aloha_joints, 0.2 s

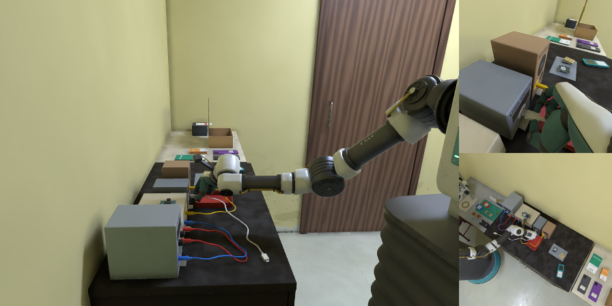R joints 25 32 57 -9 -55 99, 533 -618 35, 49 -4 -87, -4 -100 2, 4, tips 17 32 106, 20 57 108, 6 45 63, -10 43 56, -22 42 51. Torso joints 457. Base. Camera 595 436 538, -17 -94 -30, -98 17 1
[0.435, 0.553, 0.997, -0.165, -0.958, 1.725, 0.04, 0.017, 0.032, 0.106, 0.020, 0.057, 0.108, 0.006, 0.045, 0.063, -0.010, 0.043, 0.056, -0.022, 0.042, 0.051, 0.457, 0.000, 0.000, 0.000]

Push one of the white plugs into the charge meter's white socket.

[0.414, 0.560, 1.025, -0.156, -0.971, 1.730, 0.00, 0.017, 0.034, 0.105, 0.020, 0.049, 0.104, 0.006, 0.045, 0.063, -0.010, 0.044, 0.055, -0.022, 0.042, 0.051, 0.457, 0.000, 0.000, 0.000]
